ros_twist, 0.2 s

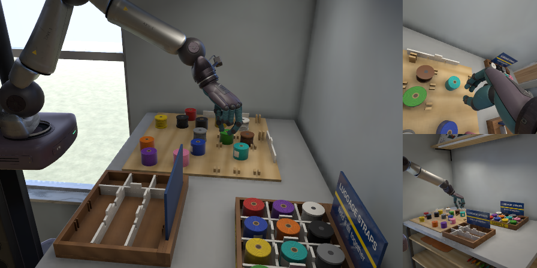R 655 -39 106, 0 -1 -100, 84 -54 1, 15, tips 15 32 124, 24 62 125, 7 62 125, -10 41 66, -21 39 59. Base. Camera 576 -857 455, 1 91 -41, 100 0 2

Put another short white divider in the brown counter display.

twist: {linear: {x: 0.161, y: 0.073, z: -0.024}, angular: {x: 0.01, y: 0.01, z: 0.67}}
gripper: {position: 0.015}
thumb: {thumb_x: 0.000, thumb_y: 0.000, thumb_z: 0.000}
index: {index_x: 0.000, index_y: 0.000, index_z: 0.000}
middle: {middle_x: 0.000, middle_y: 0.000, middle_z: 0.000}
ring: {ring_x: 0.000, ring_y: 0.000, ring_z: 0.000}
little: {little_x: 0.000, little_y: 0.000, little_z: 0.000}
cmd_vel: {linear: {x: 0.000, y: 0.000}, angular: {z: 0.00}}
